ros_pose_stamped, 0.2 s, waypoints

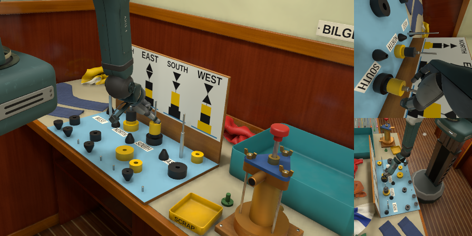R 663 10 928, 51 -49 -71, 69 72 1, 30, tips 15 16 125, 15 77 126, 6 44 74. Camera -267 -483 1400, 83 37 -41, 43 -90 6
pose: {position: {x: 0.6632, y: 0.0104, z: 0.9275}, orientation: {x: 0.348, y: 0.855, z: -0.140, w: 0.357}}
gripper: {position: 0.0296}
thumb: {thumb_x: 0.0146, thumb_y: 0.0160, thumb_z: 0.1248}
index: {index_x: 0.0148, index_y: 0.0773, index_z: 0.1255}
middle: {middle_x: 0.0064, middle_y: 0.0437, middle_z: 0.0737}

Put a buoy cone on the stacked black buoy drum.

pose: {position: {x: 0.6719, y: 0.0314, z: 1.0030}, orientation: {x: 0.361, y: 0.868, z: -0.128, w: 0.317}}
gripper: {position: 0.0301}
thumb: {thumb_x: 0.0146, thumb_y: 0.0161, thumb_z: 0.1248}
index: {index_x: 0.0148, index_y: 0.0778, index_z: 0.1256}
middle: {middle_x: 0.0064, middle_y: 0.0439, middle_z: 0.0739}
